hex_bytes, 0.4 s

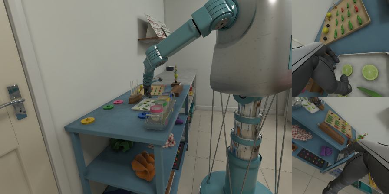R 651 126 1235, 0 100 0, -86 0 51, 96, tips 15 -12 123, 21 106 124, 4 106 125. L -7 345 1153, 2 100 -4, 31 -4 -95, 24, tips 17 -20 106, 16 -74 107, 6 -43 75. Base. Camera 378, -2 28 96, 100 7 0

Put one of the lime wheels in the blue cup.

8008008008008008000008008008008008008008008008007FE7E2821800800800BE8800800800800800800800800800800800800
